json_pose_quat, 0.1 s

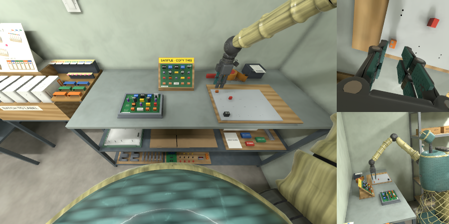R 742 -383 91, 0 -1 -100, -100 8 0, 30. Base. Camera 128 -7 553, 65 -5 -76, -7 -100 0
{"arm": {"position": [0.742, -0.383, 0.091], "rotation": [0.004, 0.677, -0.736, 0.000], "gripper": 0.030}, "base": [0.000, 0.000, 0.000]}

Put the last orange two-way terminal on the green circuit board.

{"arm": {"position": [0.744, -0.389, 0.079], "rotation": [0.005, 0.677, -0.736, 0.003]}, "base": [0.000, 0.000, -0.001]}
